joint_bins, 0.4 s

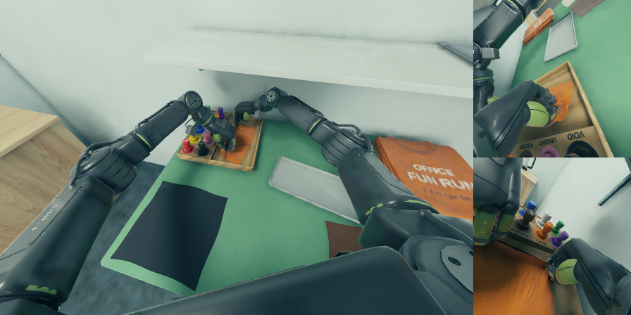R joints 69 28 -63 52 95 -48 -40, 686 -155 28, 16 18 -97, 65 72 24, 0, tips 19 47 122, 20 60 127, 3 50 124, -13 48 122, -28 50 109. L joints 75 4 -71 50 100 -75 -64, 540 -67 28, 0 -2 -100, 23 97 -1, 0, tips 21 -50 121, 23 -63 125, 7 -52 126, -13 -52 122, -28 -53 109. Torso joints 335. Base. Head -12 50. Camera 99 -17 499, 63 -13 -77, -21 -98 0

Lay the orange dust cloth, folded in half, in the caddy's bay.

128 127 128 127 128 128 127 0 128 128 128 128 128 128 128 128 128 128 128 128 128 128 128 129 127 128 125 127 127 127 0 128 128 128 128 128 128 128 128 128 128 128 128 128 128 128 128 128 128 128 128 128
